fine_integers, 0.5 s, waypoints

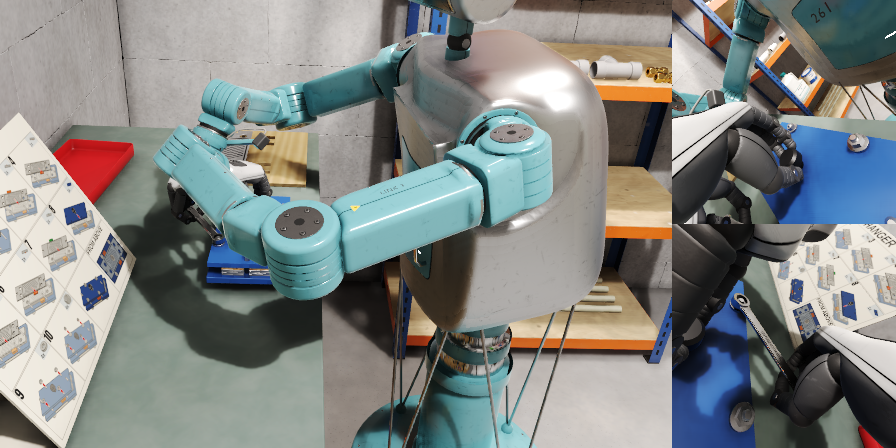R 536 -72 42, 0 0 -100, 73 69 0, 0, tips 18 40 106, 19 50 107, 7 45 63. L 433 -24 77, -14 -21 -97, 57 78 -25, 21, tips 15 -27 124, 25 -63 124, 6 -64 125. Base. Camera 466 1002 635, -15 -86 -49, -99 15 5
53644,-7150,4193,12396,28866,-43,0,1751,3973,10625,1942,4982,10743,683,4511,6255,43324,-2437,7719,-9500,-28981,3715,2125,1519,-2737,12404,2518,-6338,12449,596,-6386,12507,0,0,0

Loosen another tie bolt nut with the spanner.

54907,-6384,4066,10404,29646,-52,15,1835,4636,10245,2025,4372,10389,677,4538,6332,42611,-2670,7022,-9608,-28812,3781,609,1992,-6712,10602,2140,-4582,11863,501,-4447,11553,-28,-13,-2
